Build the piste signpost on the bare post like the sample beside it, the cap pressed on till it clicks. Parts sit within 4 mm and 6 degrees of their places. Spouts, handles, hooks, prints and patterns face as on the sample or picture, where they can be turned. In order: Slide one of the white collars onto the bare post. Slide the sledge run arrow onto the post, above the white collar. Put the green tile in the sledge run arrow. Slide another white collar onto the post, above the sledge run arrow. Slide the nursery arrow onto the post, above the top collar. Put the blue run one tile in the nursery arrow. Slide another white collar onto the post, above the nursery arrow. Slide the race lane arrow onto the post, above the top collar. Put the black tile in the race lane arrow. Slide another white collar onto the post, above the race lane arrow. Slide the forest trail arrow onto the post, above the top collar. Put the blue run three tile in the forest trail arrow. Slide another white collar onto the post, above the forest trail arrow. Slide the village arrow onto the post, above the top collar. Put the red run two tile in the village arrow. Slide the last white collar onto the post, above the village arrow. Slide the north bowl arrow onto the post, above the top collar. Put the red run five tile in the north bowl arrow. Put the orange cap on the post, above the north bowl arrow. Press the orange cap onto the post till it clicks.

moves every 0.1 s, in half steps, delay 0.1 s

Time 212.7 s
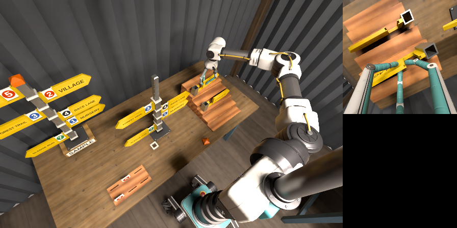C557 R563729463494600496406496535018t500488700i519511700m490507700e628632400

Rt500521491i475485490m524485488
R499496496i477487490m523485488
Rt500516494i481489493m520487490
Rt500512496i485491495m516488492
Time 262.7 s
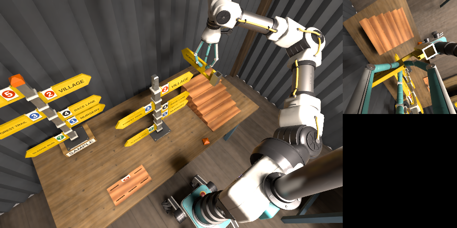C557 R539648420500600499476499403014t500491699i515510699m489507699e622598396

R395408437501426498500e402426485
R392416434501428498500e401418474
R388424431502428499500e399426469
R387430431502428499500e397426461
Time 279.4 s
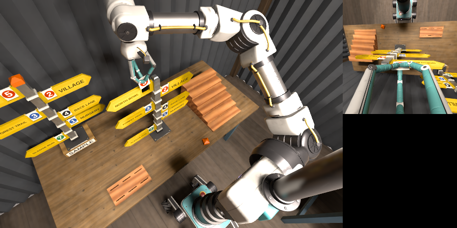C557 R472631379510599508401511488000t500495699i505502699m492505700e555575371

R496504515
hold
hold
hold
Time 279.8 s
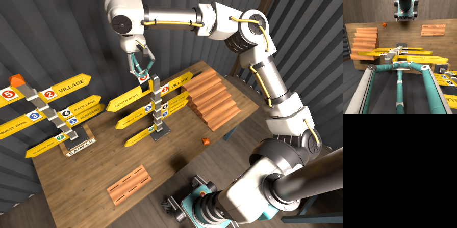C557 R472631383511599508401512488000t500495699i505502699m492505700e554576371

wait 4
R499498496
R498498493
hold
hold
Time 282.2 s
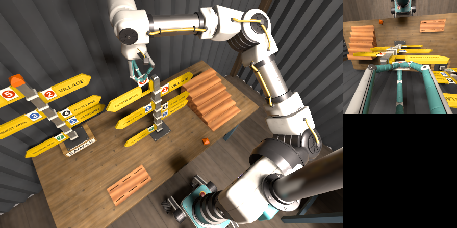C557 R470636382505599510401506491000t500495699i505502699m492504699e558576375

R511510505487500515500
R508510502490500512500e533508524
R504512499
R503512497
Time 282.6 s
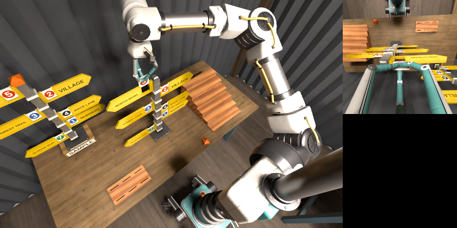C557 R472638382498600505400498491000t500495699i505502699m492504699e564578379

R501512496
R501514498
R499514498
R499514498
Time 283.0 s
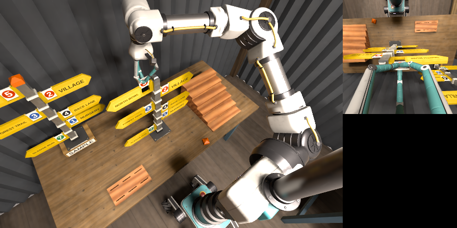C557 R472641383497600504400498491000t500495699i505502699m492504699e565579380

R501514496
R501514496
R501514496
R499514498
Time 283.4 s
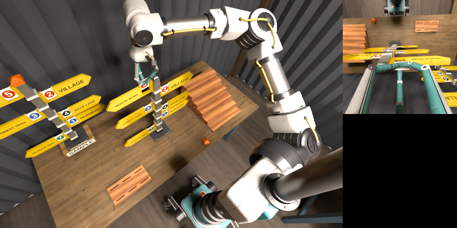C557 R472643383497600504400498491000t500495699i505502699m492504699e565580381

R499514498
R499514498
R499514496
R501514496
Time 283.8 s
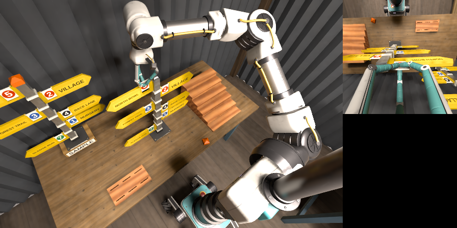C557 R472646383497600504400498491000t500495699i505502699m492504699e565581381

R501514496
R501514496
R499514496
R499514496
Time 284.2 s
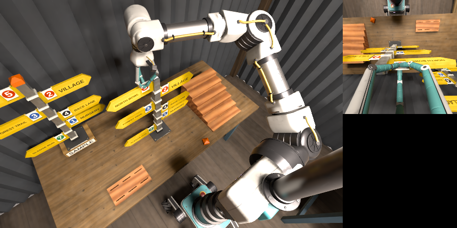C557 R472648383497600504400498491000t500495699i505502699m492504699e565582382

R499514498
R499510498t500512495m517490492
hold
hold
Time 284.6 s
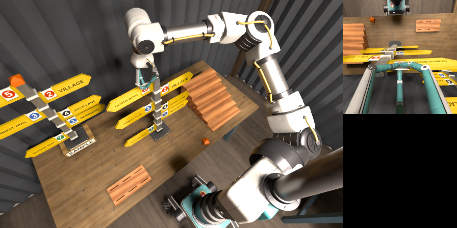C557 R472650383497600504400498491000t500495699i505502699m492505699e565583383

Rt500508497i491495496m511493495
Rt500502499i498499499m503498499
Rt500499500i501500500m499500500
Rt500499500i501501500m499500500
Rt500498500i502501500m499501500
Rt500498500i502501500m498501500
Rt500492500i507504500m495503500
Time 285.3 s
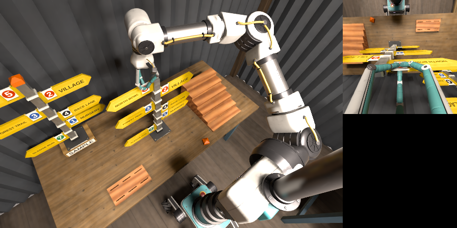C557 R472650383497600504400498491005t500492699i507503699m490506700e565583383

Ri506504500
Rm498501500
Rm501500500
hold
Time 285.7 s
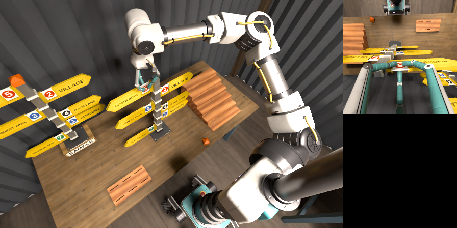C557 R472650383497600504400498491018t500485699i513507699m487508700e565583383

Rt500500501
R501492496
R501478496
R501460496t500496500i504503501m496502500e501484490
R508438494t500490500i508505501m492505500e504474485
R521424491498502499500t500485500i513508501m487507500e516468486
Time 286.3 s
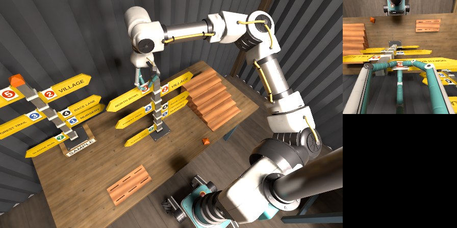C557 R472647383497600504400498491022t500483700i515508700m485509700e566581382

R550420485496506501500t500485500i514508500m486508500
R578434482494510500500
R603466479492514500500
R617504477490516499500
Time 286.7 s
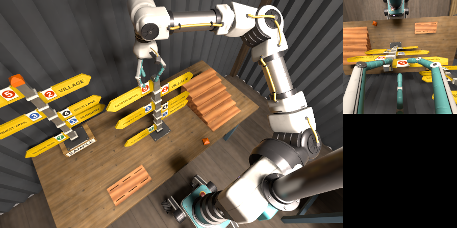C557 R480636381497600502400497494056t500466700i530517700m470517700e575576382

R618544479490518499500e618512537
R614576480490520499500e616526539
R604600484490522499500e608536537
R596612483490522499500e598546536
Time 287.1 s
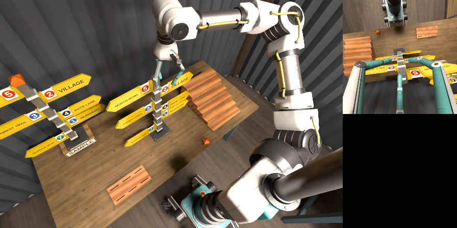C557 R498642378497600498400497504057t500465700i531517700m469518700e593578388

R587622487492522498500e586552535
R580628489492524498500e578558532
R574632490494524498500e571558528
R570634488494524498500e566560525
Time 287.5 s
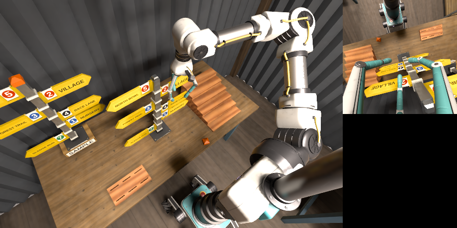C557 R512662376497600494401498517057t500465700i531517700m469518700e606586393

R569634490495524496500e560562523
R567634490497524497500e557562520
R565634489497526497500e551564518
R565636489499526498500e550566516
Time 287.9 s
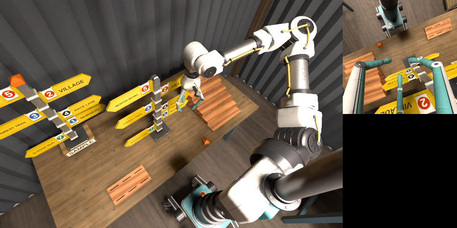C557 R522683375497600491405500530057t500465700i531517700m469518700e614595396

R566636487501526498500e546566513
R566636487501526496500e546568513
R566634485503526497500
R566634485503526497500
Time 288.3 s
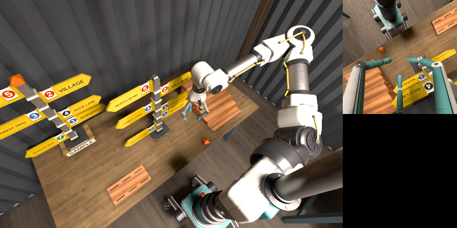C557 R533705374497600492410501543057t500465700i531517700m469518700e620605398

R569634484503526497500
R569632484505528497500
R571630483505528497500e566628496
R572630481507528498500e570634488
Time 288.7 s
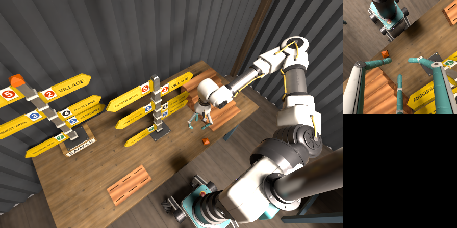C557 R543726372498600494417502556057t500465700i531517700m469518700e626619400

R572628481507528498500e568636480
R569624482509524498500e559612475
R557612483507520498500e549598474
R544596485507514498500e533578478
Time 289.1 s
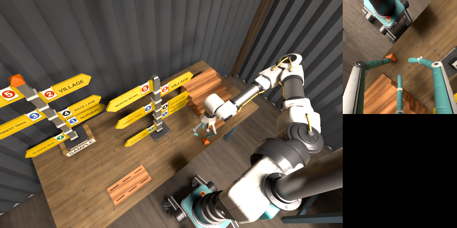C557 R554746370499600497426501567057t500465700i531517700m469518700e635639397

R527572491
R514548494504504499500
R505526495
hold
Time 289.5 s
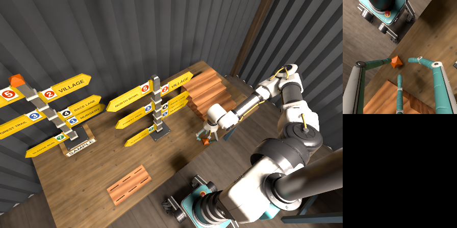C557 R559758369500600499429500571057t500465700i531517700m469518700e637646395

hold
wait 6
R498498499
hold
hold
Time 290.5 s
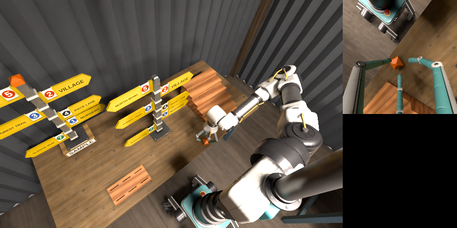C557 R559759369500600500429500571057t500465700i531517700m469518700e637647395

hold
R500508500
R500520500500502500500
R500536500
R499544498
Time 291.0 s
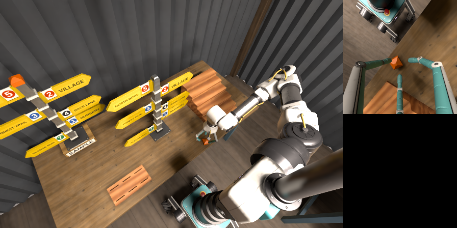C557 R559760369500600500430500571057t500465700i531517700m469518700e636648395

R499548498
R499544498502500501500t500504500i497498500m503498500
R499538498t500509500i492496500m508495500
R499528498t500512500i489494500m511494500
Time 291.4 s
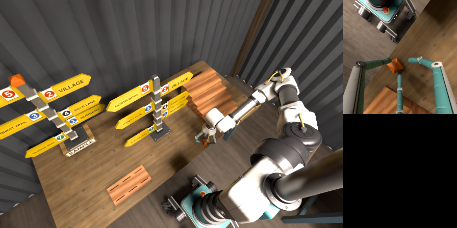C557 R559768369500600500430500571054t500468700i529517700m471517700e634652395

Rt500502499i497499499m503498499
R501508498t500506498i493496498m507495498
Rt500510496i490494496m513490495
Rt500513497i487492496m514489496
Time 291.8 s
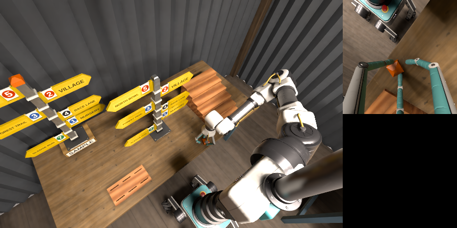C557 R559771369500600500430500571039t500473699i520512699m476515699e634653395

Rt500514497i490494497m515488496
Rm513486496
Rt500512497
Rm511484495
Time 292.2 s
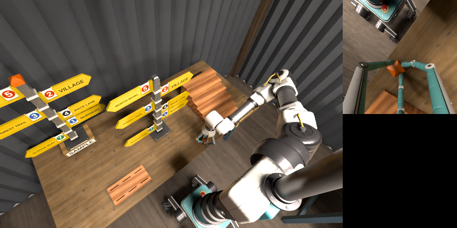C557 R559771369500600500430500571029t500475699i509505695m479516699e634653395

hold
Ri499500499m511483495
hold
Rm510482495
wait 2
R501484498
R499466498i498501500m510481495
R487440501i499499500m511482495e507466506
R476416506500498500500
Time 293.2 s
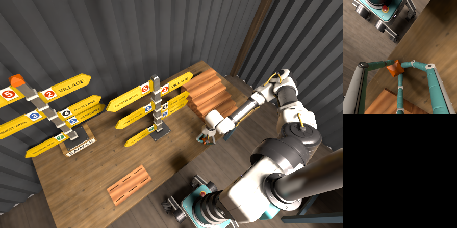C557 R559767369500600500430500571029t500475699i508506695m477515699e635651395

R458396509500496500500
R448380514500494500500
R440372514500492500500
R438366514501490498500e467430520
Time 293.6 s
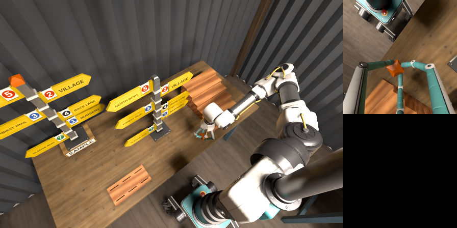C557 R551750372499600500428499570029t500475699i508505695m477515699e632643397

R436366513501488498500e464428519
R437364511501488498500e458424517
R439366512500488500500e461424512
R439364510500488500500
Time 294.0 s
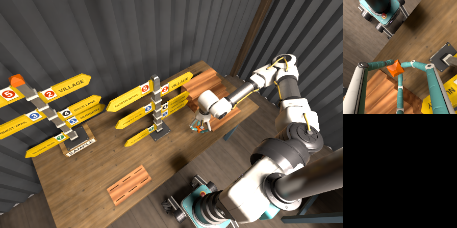C557 R542730374500600501424499565029t500475699i508505695m477515699e625632400

R441364510500490500500
R439362510500490500500
R440364508499490498500
R442364508501488498500
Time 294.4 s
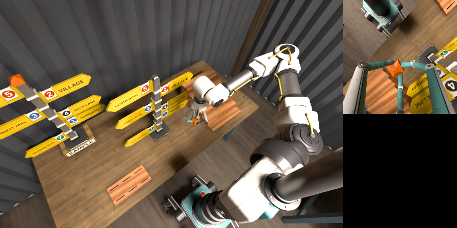C557 R532709376499600500421499561029t500475699i508505695m477515699e619621401

R442364508501488498500e457428496
R442362508500488500500e457426492
R440362508500490500500
R440362508500490500500
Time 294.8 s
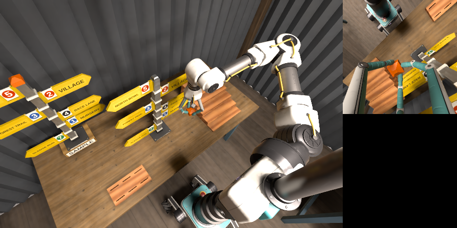C557 R523688378500600501417500556029t500475699i508505695m477515699e611609401

R438364507500490500500
R438366507500488500500
R435366509500488500500e445442482
R433368510500488500500e441442479
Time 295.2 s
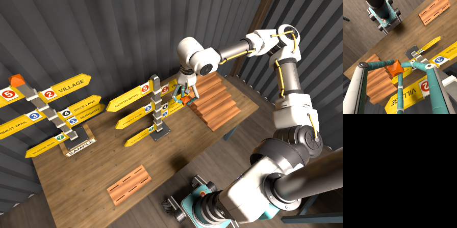C557 R514667380500600500414500551029t500475699i508505695m477515699e603599398

R428370513500488500500e434440475
R423374514500490500500
R418378517500490500500
R412384519500490500500
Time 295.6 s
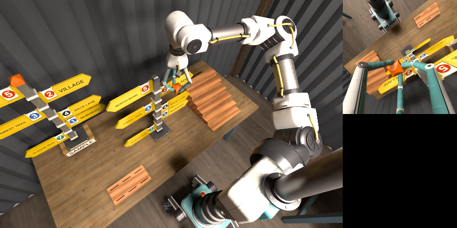C557 R502648383500600500411500545029t500475699i508505695m477515699e591590394

R406396523502490501500
R401412526502490501500
R408440526
R419468523502494501500e420492467
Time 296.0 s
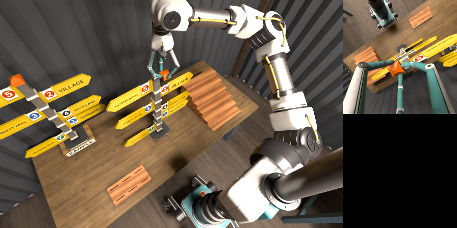C557 R487633387500600500409500541029t500475699i508505695m477515699e575585388

R443496517
R464510511
R484512504
R494508500
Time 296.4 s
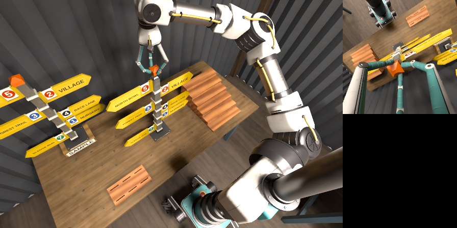C557 R480633390500600500408500539029t500475699i508505695m477515699e568585386

hold
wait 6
R500498494
hold
hold
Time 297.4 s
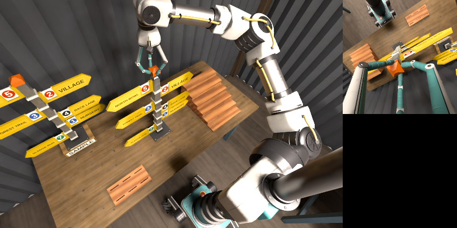C557 R479634390500600500408500539029t500475699i508505695m477515699e568586386

hold
hold
R500504494
R499512489
R499520489502500499500
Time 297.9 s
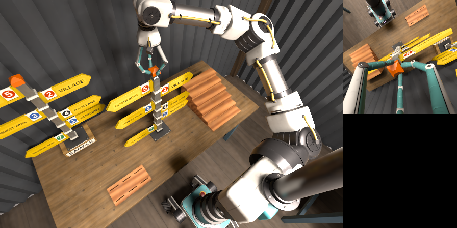C557 R479635389500600500408500539029t500475699i508505695m477515699e568586386

R500524492
R500526494
R499526496t501511498m511482495
R499524496
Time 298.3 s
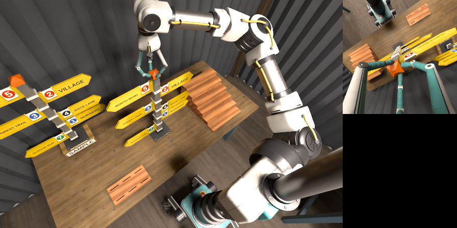C557 R479639389500600501408500539029t500475699i508505695m477515699e568588387

R501520496
R501512496
hold
hold
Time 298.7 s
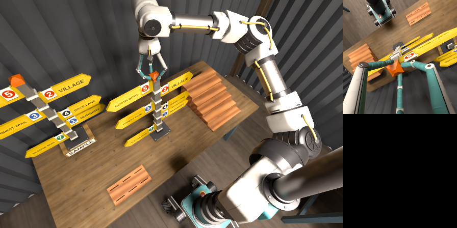C557 R479642389500600501408500539029t500474699i508505695m477514699e569589388

hold
Rt500506499m506491498
Rt500499500m500500501
Ri501501500m499500500
Rt500498500i502501500m499500500
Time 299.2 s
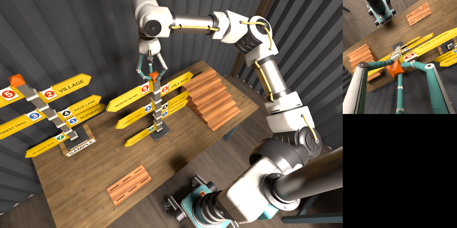C557 R479642389500600501408500539031t500473699i508505695m475516700e569589388

Rt500498500i503502500m498500499
Rt500497500i503502500
Rt500492500i514508503m493503500
Rt500494500i516509503m493503500
